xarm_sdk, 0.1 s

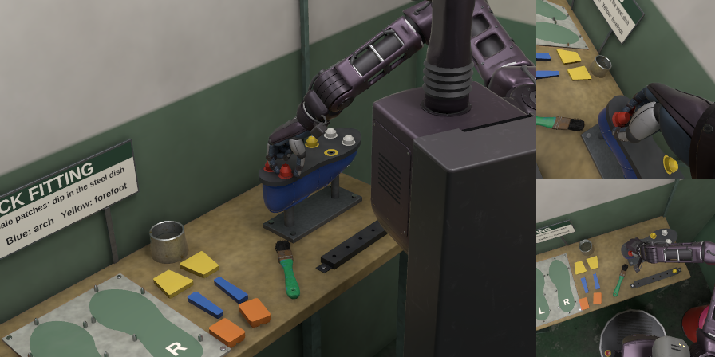R 469 79 160, 0 -1 -100, 66 75 -1, 16, tips 12 19 105, 13 60 105, 5 36 61, -8 34 55, -18 33 49. Base. Camera -838 569 959, 82 -28 -50, -35 -93 -5
arm.set_servo_cartesian([468.7, 79.2, 160.2, -179.5, 0.3, 138.8])
arm.set_gripper_position(171)
arm.move_thumb(12.5, 19.1, 104.8)
arm.move_index(12.8, 59.7, 104.9)
arm.move_middle(5.3, 36.0, 61.4)
arm.move_ring(-8.5, 34.1, 54.9)
arm.move_little(-17.9, 32.9, 49.2)
base.move(0.0, 0.0, 0.0)

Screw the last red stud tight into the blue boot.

arm.set_servo_cartesian([470.4, 80.3, 161.6, -179.8, 0.2, 155.9])
arm.set_gripper_position(165)
arm.move_thumb(12.6, 19.2, 104.8)
arm.move_index(12.7, 58.9, 104.9)
arm.move_middle(5.3, 36.2, 61.6)
arm.move_ring(-8.5, 34.2, 54.7)
arm.move_little(-17.7, 33.0, 49.9)
